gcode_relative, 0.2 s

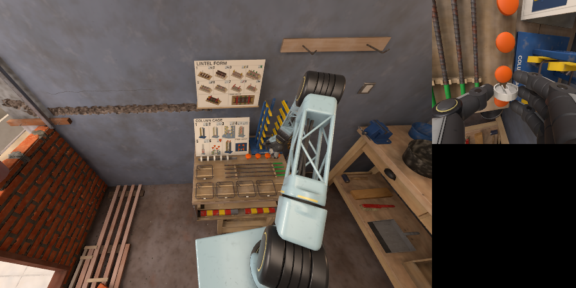R 744 -343 124, 28 -3 -96, 95 -11 28, 39, tips 0 -29 175, 30 24 177, 0 33 179, -30 24 177. Base. Camera 17 188 1079, 67 -11 -74, -16 -99 0

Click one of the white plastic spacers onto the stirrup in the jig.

G91 G1 X40.2 Y-10.9 Z-0.4 A0.0 B0.0 C0.0 S23.9
